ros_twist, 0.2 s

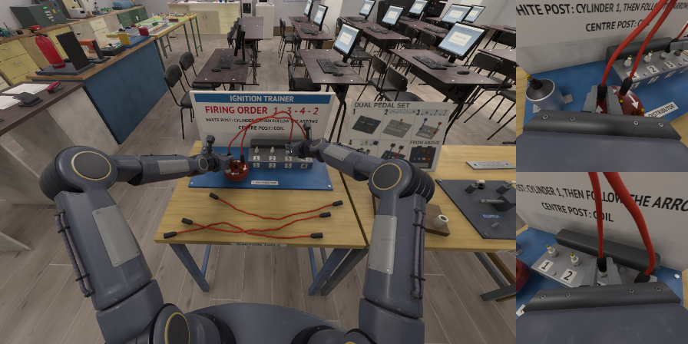R 791 -80 914, 75 43 -51, 50 -87 0, 16. L 695 191 908, 81 -31 -50, -36 -93 -1, 16. Base. Head 5 45. Camera 52 7 1470, 70 6 -71, 8 -100 0

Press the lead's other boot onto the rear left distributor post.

right_twist: {linear: {x: 0.001, y: 0.003, z: -0.059}, angular: {x: -0.01, y: 0.09, z: 0.00}}
right_gripper: {position: 0.000}
left_twist: {linear: {x: -0.002, y: 0.002, z: -0.043}, angular: {x: 0.03, y: 0.11, z: 0.01}}
left_gripper: {position: 0.000}
cmd_vel: {linear: {x: 0.000, y: 0.000}, angular: {z: 0.00}}
head: {pan: 0.00, tilt: 0.00}
